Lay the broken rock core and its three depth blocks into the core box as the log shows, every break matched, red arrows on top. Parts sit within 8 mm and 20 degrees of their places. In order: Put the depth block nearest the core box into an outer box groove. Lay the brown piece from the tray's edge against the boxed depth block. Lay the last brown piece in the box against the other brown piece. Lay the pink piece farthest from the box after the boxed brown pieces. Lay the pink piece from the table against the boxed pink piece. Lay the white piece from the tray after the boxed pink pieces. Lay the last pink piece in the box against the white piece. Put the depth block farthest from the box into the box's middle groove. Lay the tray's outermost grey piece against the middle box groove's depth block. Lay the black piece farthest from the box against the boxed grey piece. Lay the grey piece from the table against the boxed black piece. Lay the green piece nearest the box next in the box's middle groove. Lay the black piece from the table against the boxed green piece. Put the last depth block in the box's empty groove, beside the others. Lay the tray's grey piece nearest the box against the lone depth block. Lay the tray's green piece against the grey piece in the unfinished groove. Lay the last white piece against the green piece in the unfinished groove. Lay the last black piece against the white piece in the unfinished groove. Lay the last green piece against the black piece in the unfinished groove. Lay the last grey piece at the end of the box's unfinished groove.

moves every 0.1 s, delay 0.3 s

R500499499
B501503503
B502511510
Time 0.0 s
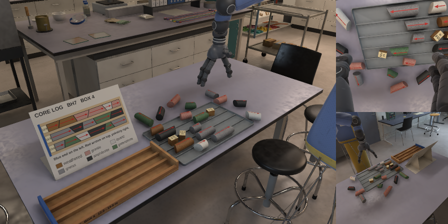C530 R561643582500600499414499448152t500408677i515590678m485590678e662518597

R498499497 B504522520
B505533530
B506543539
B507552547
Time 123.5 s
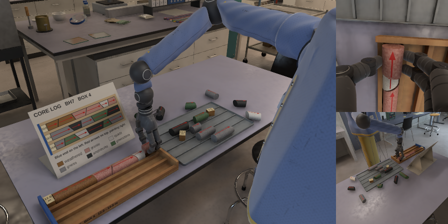C530 R479695510501600503565501424036t500471676i515529678m485529678e554557566

R499499498
R500498499
hold
hold
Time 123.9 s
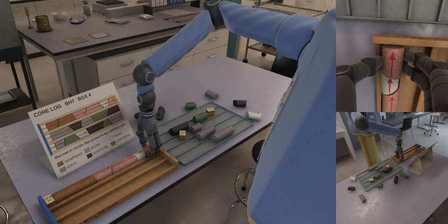C530 R479698510499600501565501424036t500471676i515529678m485529678e556560567

Rt500521493i500482494m500482495
Rt500507498i500494498m500494498
Rt500499500i500501500m500501500
Rt500498500i500502500m500502500
Rt500497500i500503500m500503500
hold
Rt500497500i500503500m500502500
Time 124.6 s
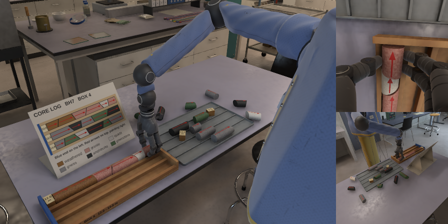C530 R479699510498600500565501424038t500470676i515530678m485531678e556560567

Rt500497500
Rm500501500
hold
R500496499t500499501m500501500
R500487499
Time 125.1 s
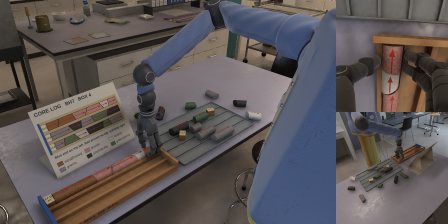C530 R478698510498600500565501424046t500465676i515534678m485533678e556560567

R502477500
R508470507500501500500
R517469517500502500500
R529475530500503500500e542484516
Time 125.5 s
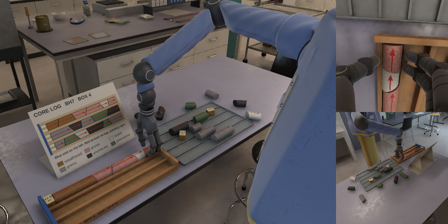C530 R479695510498600500565501424048t500464677i515534678m485534678e556559567

R538484541500504500500
R543494547500505499500
R545499549500505499500
R544499548500505499500e559502512
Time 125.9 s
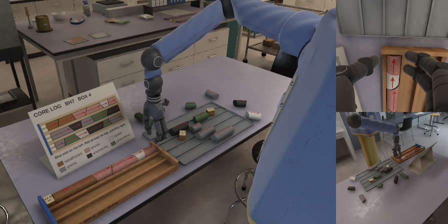C530 R487684520498600501562502422048t500464677i515534678m485534678e568552572

R545498548500505499500e562501510
R544498548500505499500e560502507
R545499549500506500500e560503504
R544499549501506500500
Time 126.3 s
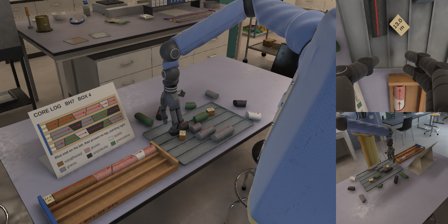C530 R506684541498600500556501417048t500464677i515534678m485534678e594552579

R545499549501505499500
R545499548501505499500
R544498548500505499500
R544498549500506499500e547504494
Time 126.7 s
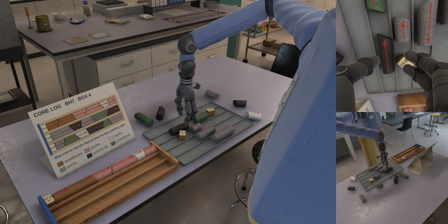C530 R524684562498600500550501413048t500464677i515534678m485534678e620553580

R544499548501506499500e541504493
R543500547501505500500e539506492
R541502544501505500500
R535507537501504499500
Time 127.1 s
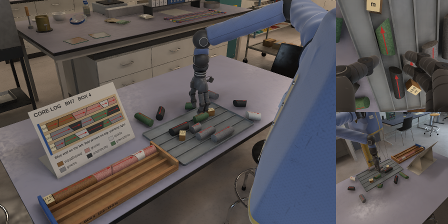C530 R543684583499600499543500410048t500464677i515534678m485534678e641556578

R527512529501503499500
R516514517
R508513508
R502507502
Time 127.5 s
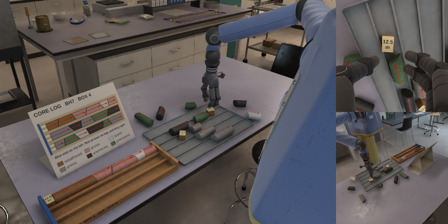C530 R559686600499600499537500407048t500464677i515534678m485534678e656558575

hold
R500498498
hold
hold
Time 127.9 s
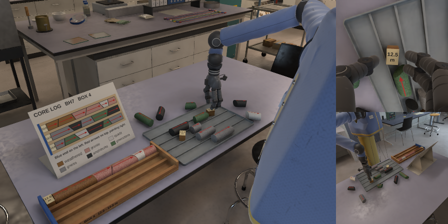C530 R562691604500600500536500407048t500464677i515534678m485534678e657560575

hold
R500505498t500503499i500499500m500499500
R500512498t500508498i500494499m500494499
R500517498t500503499i500498500m500498500
R500517498500500500500t500508498i500493499m500493499
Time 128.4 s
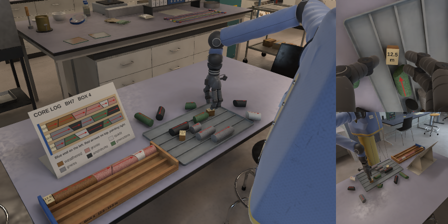C530 R562691604500600500536500407048t500464677i515534678m485534678e657560575

R501514498t500498501i500501500m500500501e493509502
R500509499e496509501
R501504499i500502501
hold
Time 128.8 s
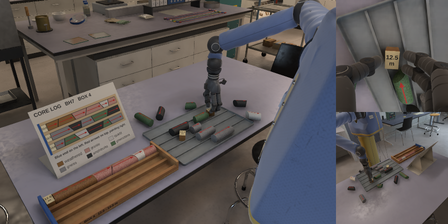C530 R562698604500600500536500407039t500469675i515531678m485531678e654561576

Rm500501500
R500498498
hold
hold
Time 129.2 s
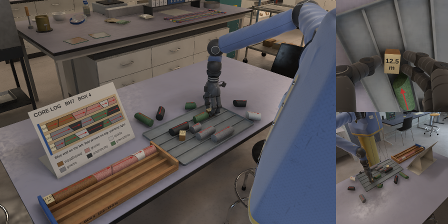C530 R562701604500600500536500407041t500468676i515531678m485531678e654563576

Rt500505500i500495500m500494500
hold
Ri500495500m500494500
Rt500505500i500495500m500494500
Rt500504500i500495500m500494500
Rt500504500i500495500m500494500
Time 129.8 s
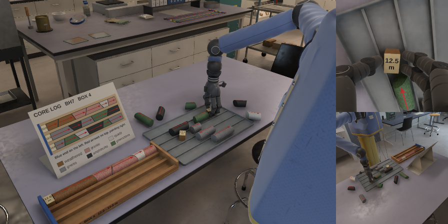C530 R562701604500600500536500407035t500471676i515528678m485528678e654563576

Rt500501500i500499500m500498499
Rt500511496i500492497m500491496
Rt500522491i500484494m500483493
Rt500530486i500478491m500477491
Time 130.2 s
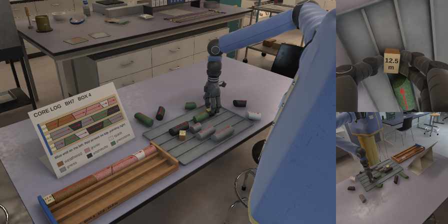C530 R562701604500600500536500407027t500474677i515524679m485523679e654563576

hold
Ri500478491m500477491
R500493499
R500484499
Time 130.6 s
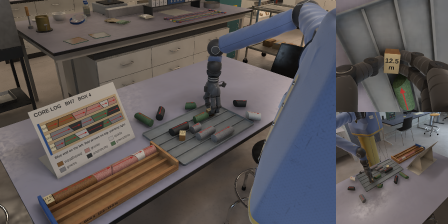C530 R562701604500600500536500407024t500476676i515523678m485522678e654563576

R499474498
R498464496500499500500
R491463488500496499500
R479468476500492499500
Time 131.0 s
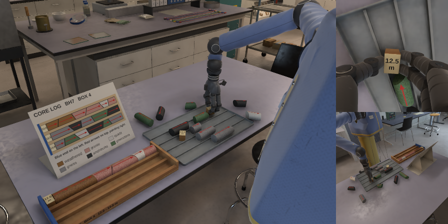C530 R562697604500600500536500407024t500476675i515523678m485522678e655563575

R470479466500489499500
R465487460500487500500e473494506
R464494457499487500500e467495507
R463497456499487500500e464494508
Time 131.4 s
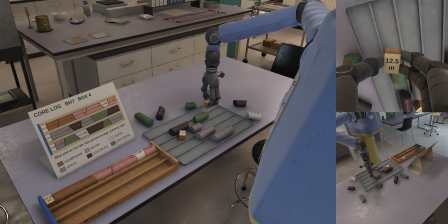C530 R556684597500600500543500410024t500476675i515523678m485522678e656561575

R463498456500487500500
R463498457500487500500
R463499457500486500500
R464498457499486500500e458496504
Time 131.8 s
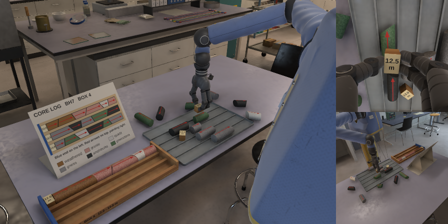C530 R541682580500600500560500420024t500476675i515523678m485522678e644558578

R463497457499487500500e457495503
R463497457500487500500e453496501
R464499457500487500500e452500499
R463498458500487501500e454497498
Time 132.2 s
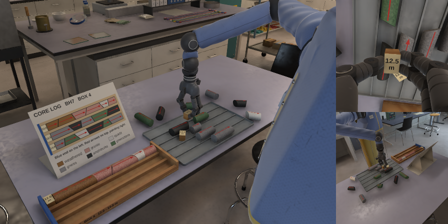C530 R525682563500600500574500433024t500476675i515523678m485522678e626557580

R463499457499487500500
R463498457499487500500
R464498457500487500500
R464498458500487501500e451501489
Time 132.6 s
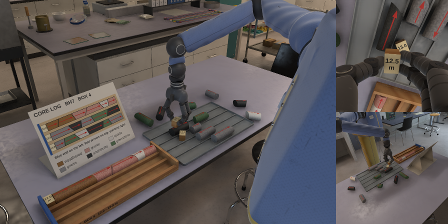C530 R510682545500600501585500448024t500476675i515523678m485522678e605555580

R463498457500486501500e450500487
R464498457500487500500e451499486
R463497457500487500500e448500482
R462498457500487500500e450500481
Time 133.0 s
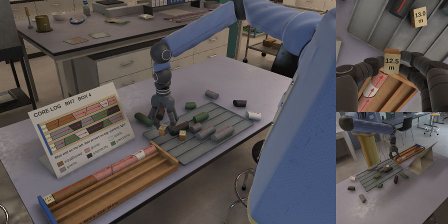C530 R494683528500600500594500465024t500476675i515523678m485522678e583555576

R463499457500487501500e451502478
R464499458500487501500e455502478
R464498457499487501500e455502475
R464498457500487500500
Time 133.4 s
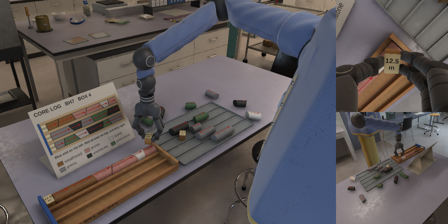C530 R478682510501600501599499484024t500476675i515523678m485522678e561554569

R463498458500487500500
R463498458500487501500
R463498457500486501500
R464498458500487501500e460499466
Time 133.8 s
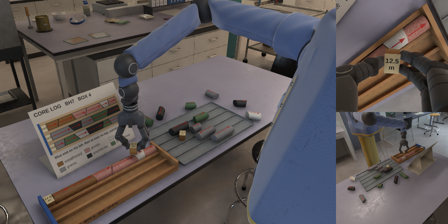C530 R463682492501600500600499503024t500476675i515523678m485522678e541554558

R464499457500487500500
R464499457500487501500
R464499457500487501500
R463498457500487501500
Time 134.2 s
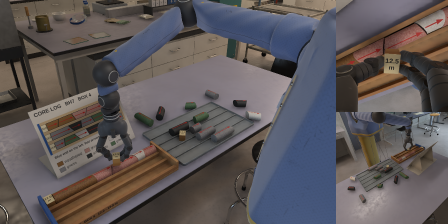C530 R447682475500600500597500522024t500476675i515523678m485522678e522554544

R463498457500487500500
R463499457500487501500e468500455
R463499457500487501500
R464499458501487501500
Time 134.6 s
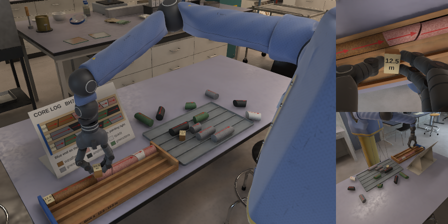C530 R432682457500600500591500541024t500476675i515523678m485522678e507555527

R466501460500488501500
R471506465500490501500
R478510474500493501500
R486512484500496501500
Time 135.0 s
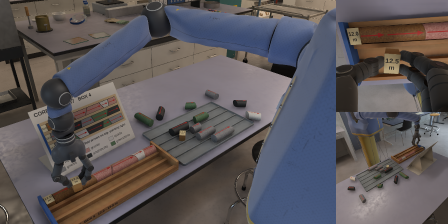C530 R416683440500600500582499557024t500476675i515523678m485522678e494554507

R494510492500498501500
R499504497
hold
hold
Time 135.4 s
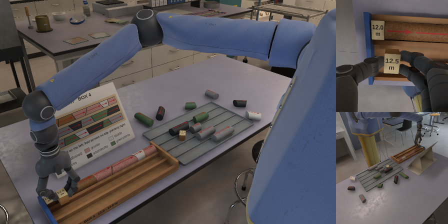C530 R408687430501600500576500564024t500476675i515523678m485522678e487558493

hold
R501505498501500500500
R501511497502499500500t500527489i500477491
R501513497502499500500
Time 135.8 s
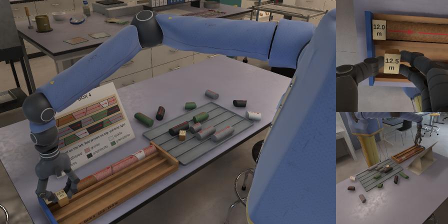C530 R408688430500600500576500565024t500476675i515523678m485522678e486559493

R501510498502499500500
R501508499
R501506499
R500505499
